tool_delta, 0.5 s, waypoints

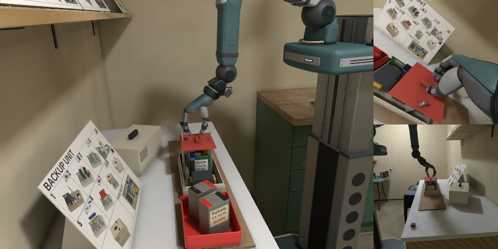R 12 403 1015, -3 99 -14, -100 -4 -7, 29, tips 15 25 125, 21 69 125, 5 69 125. Camera 587, -2 35 94, 100 5 0

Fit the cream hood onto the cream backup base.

R454574465499500514502t500499500i500501500m500502500
